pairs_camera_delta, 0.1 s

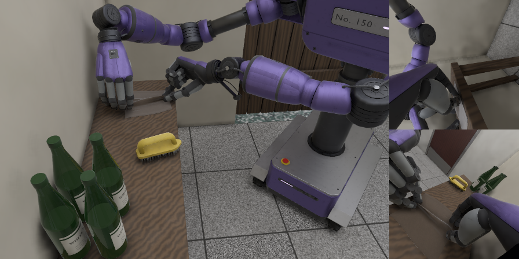R -290 -122 1231, -4 77 64, 29 62 -73, 29, tips 26 55 218, 36 111 220, 7 110 219, -22 111 213, -49 114 191. L -120 -148 1278, -80 56 21, 28 65 -71, 0, tips 27 -70 215, 29 -96 217, 12 -78 109, -17 -75 98, -39 -73 89. Camera 748, 0 -75 -66

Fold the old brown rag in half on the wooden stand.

R: position x=+0 y=-5 z=+3 rotation rx=+0.6 ry=+1.4 rz=-0.1 grip=+7 thumb thumb_x=+0 thumb_y=-6 thumb_z=+0 index index_x=+0 index_y=+4 index_z=+0 middle middle_x=+0 middle_y=+5 middle_z=+0 ring ring_x=+0 ring_y=+5 ring_z=+0 little little_x=+0 little_y=+6 little_z=+0 | L: position x=-1 y=+3 z=+1 rotation rx=-0.2 ry=+0.1 rz=-0.3 thumb thumb_x=+1 thumb_y=-6 thumb_z=-2 index index_x=+1 index_y=+7 index_z=-2 middle middle_x=+0 middle_y=+0 middle_z=+0 ring ring_x=+0 ring_y=+0 ring_z=-1 little little_x=+1 little_y=+0 little_z=+0
